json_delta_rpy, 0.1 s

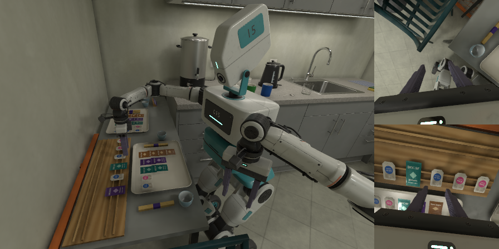R 517 -243 56, -2 1 -100, -25 -97 0, 53. L 263 308 166, 0 0 -100, 51 -86 0, 70. Base. Camera 616 592 650, -42 -77 -48, -89 46 5

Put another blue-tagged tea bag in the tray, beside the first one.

{"right": {"position": {"x": 7.5, "y": -1.9, "z": -3.6}}}
